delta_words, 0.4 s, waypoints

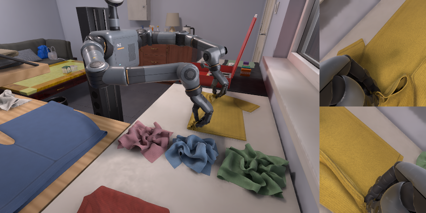R 163 407 636, -23 97 9, 92 24 -30, 0, tips 18 47 120, 24 57 125, 6 56 124, -13 52 121. L 318 405 904, -17 98 7, -78 -18 60, 0, tips 16 -45 120, 25 -58 124, 6 -56 124, -13 -54 121. Base. Camera 1199, 0 47 88, 100 0 0

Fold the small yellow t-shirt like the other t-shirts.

R right 5 near 2 open 16t499481504i501506499m500507501r499511500 L right 5 near 2 open 16t500517504i501495500m500493501r499491500 B500500500
